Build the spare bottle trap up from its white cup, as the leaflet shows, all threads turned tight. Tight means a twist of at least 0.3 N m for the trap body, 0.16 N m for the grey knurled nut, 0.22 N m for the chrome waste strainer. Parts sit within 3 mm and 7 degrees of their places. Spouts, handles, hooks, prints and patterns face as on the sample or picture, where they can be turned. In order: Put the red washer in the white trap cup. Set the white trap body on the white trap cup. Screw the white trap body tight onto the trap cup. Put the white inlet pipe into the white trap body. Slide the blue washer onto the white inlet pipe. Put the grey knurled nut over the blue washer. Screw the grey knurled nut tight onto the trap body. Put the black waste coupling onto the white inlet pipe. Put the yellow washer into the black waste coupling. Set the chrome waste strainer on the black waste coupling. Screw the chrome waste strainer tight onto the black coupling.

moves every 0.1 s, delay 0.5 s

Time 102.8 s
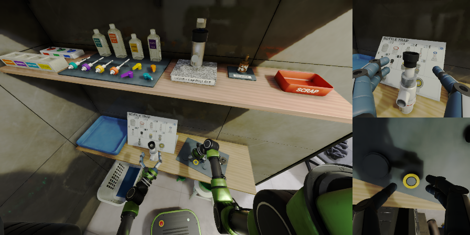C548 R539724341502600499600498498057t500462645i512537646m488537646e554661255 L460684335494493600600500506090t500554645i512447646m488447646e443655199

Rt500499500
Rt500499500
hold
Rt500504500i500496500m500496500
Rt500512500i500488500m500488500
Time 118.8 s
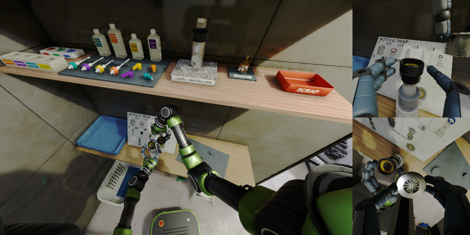C548 R472662351502600501590498543054t500464645i512535647m488536646e525643293 L459683350494493600600500506065t500542645i512459646m488460646e445659211

hold
hold
hold
hold
hold
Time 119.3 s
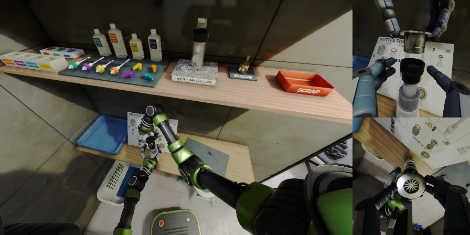C548 R458666352502600501586498552054t500464645i512535647m488536646e520640295 L459683349494493600600499506065t500542645i512459646m488460646e445659211

hold
hold
hold
hold
R502499499
hold
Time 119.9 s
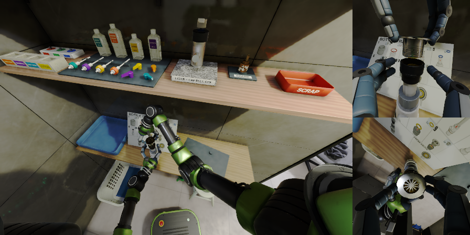C548 R458667352502600501585498552054t500464645i512535647m488536646e520640294 L459683350494493600600500506065t500542645i512459646m488460646e445659211

hold
R503501499502500502500
R504504499503500503500
R504506498
R503507498
R502507499
R501507499
R501507499
R501507499
hold
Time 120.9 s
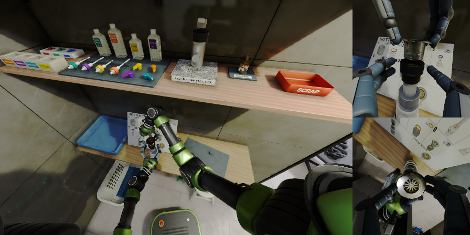C548 R459669352499600503585499552054t500464645i512535647m488536646e521642293 L459683350494493600600500506065t500542645i512459646m488460646e445659211

R501502499
hold
hold
hold
hold
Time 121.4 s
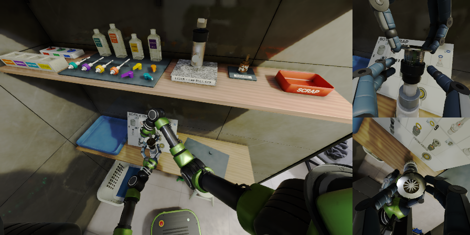C548 R459671352499600503585499552054t500464645i512535647m488536646e522643292 L459683350494493600600500506065t500542645i512459646m488460646e445659211

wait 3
Lt500491500i500508500m500508500
Lt500488500i500512500m500512500
Lt500488500i500512500m500512500
Lt500492500i500512500m500512500
Lt500497500i500501500m500501500
Lt500486496i500508498m500507498
Lt500474491i500516495m500514495
Lt500469488i500522493m500519494
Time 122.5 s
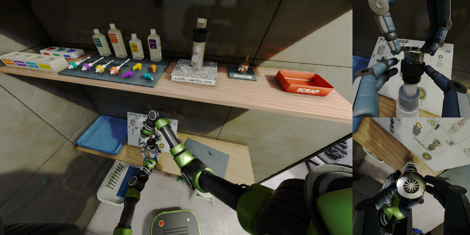C548 R459672352499600503585499552054t500464645i512535647m488535646e522643292 L459683350494493600600500506048t500534646i512469646m488469646e445659211

R501499499500506500500m500496500 L500500499t500471489
R501500499500517501500 Lt500469488i500525492m500521493
R502500500500533501500 L500501499
R502500500500549502500 L500502499
R502500500500560502500
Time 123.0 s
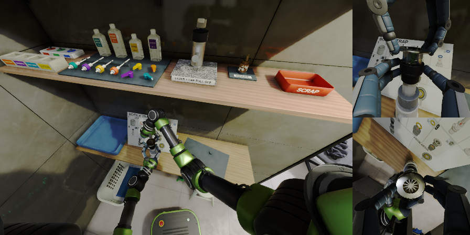C548 R459672352499600503586499552054t500463645i512534647m488535646e522643292 L459683350494493600600499506041t500530645i512470646m488474645e445659211

R501500500500566503500
R501500500500563503500
R500500500501555503500
R500499500501540502500
R500499500501524502500
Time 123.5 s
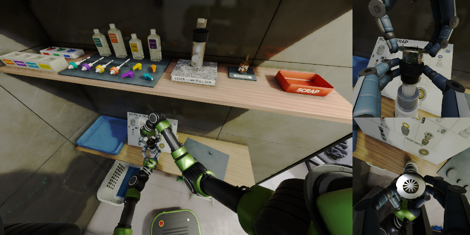C548 R459672352500600503600500509054t500463645i512534647m488535646e524647287 L459683350494493600600500506041t500530644i512470646m488474645e445659212

R500499500501511501500 L500502498
hold
hold
hold
hold
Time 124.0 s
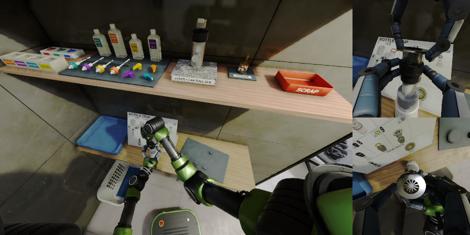C548 R459672353499600503583502444054t500464645i512534647m488535646e525650280 L459683350494493600600500506041t500530644i512470646m488474645e445659212

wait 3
R501500500t500504500i500497500m500497500
R501500500500497500500t500501500i500499500m500499500
R501500500500488500500t500498500i500501500m500502500
R501499499500478499500t500497500i500503500m500503500
R502494499501472499500t500496500i500504500m500504500 Lt500470489i500526491m500521494
R504489500501472500500t500492500i500509500m500508500
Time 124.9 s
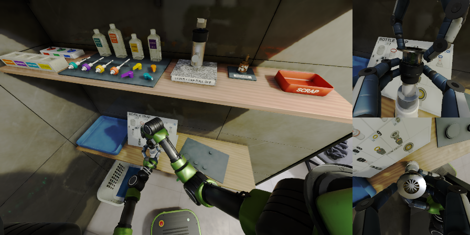C548 R459672353499600504581503441054t500464645i512535647m488536646e525650280 L459683350494493600600500506041t500530644i512470646m488474645e445659212

R511487503500473500500t500485500i500516500m500515500
R521487507500474500500t500484500i500516500m500515500
R534492513500474499500
R544497517500476499500
R542504514500483499500
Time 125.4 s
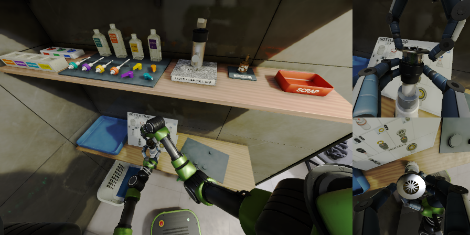C548 R459671353500600504593502464063t500459645i512539647m488540647e526649282 L459683350494493600600499506041t500530644i512470646m488474646e445659212

R534508508500490500500
R528508497m500501500
R526505488
R520504477
R512503470t500504501
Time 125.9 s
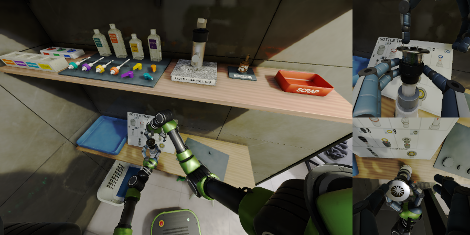C548 R471668358499600504600501496094t500444645i512555647m488555647e530648287 L459683350494493600600499506041t500530644i512470646m488474646e445659212

R497503468t500505501
R484503471499500498500t500506501
R474503481t500505501
R468503493t500504501
R470504508t500503501
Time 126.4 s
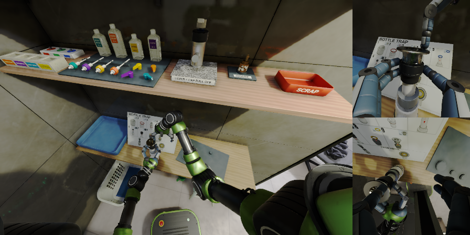C548 R480670354498600505600502500098t500440645i512555647m488555647e535652282 L459683350494493600600500506041t500530644i512470646m488474646e444659212

R476504520t500501501
R490504529
R503504532t500500501
R518504526 L501502499500499501500
R528504517
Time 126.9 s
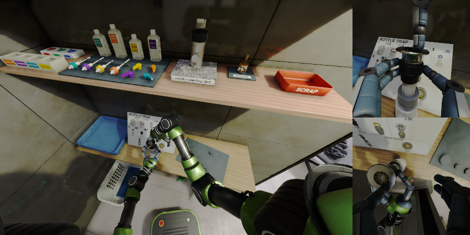C548 R472670348498600504600502500091t500446646i512555647m488555647e532652281 L459683350494493600600499506041t500529644i512470646m488474646e444659212

R532504502
R532504489t500504500
R523503476t500505500 L500502498
R513503469t500506500
R497503467
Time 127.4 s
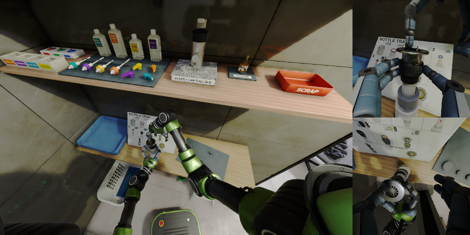C548 R473670358497600504600503501096t500441646i512555647m488555647e531649287 L459683350493492599600499507041t500529644i512470646m488474646e445659212

R484503471t500505501
R473503482t500505501
R468503494
R470504509
R477504521 Lt500472490i500528491m500522493
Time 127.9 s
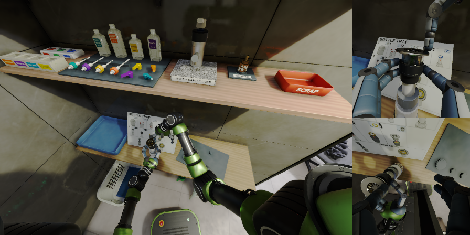C548 R479670350498600504600502500095t500443645i512555647m488555647e536653281 L459683350493492599600500507041t500529644i512470646m488474646e444659212

R490504529t500499500
R503504532t500499501
R518504526
R528504517t500501501
R533503502
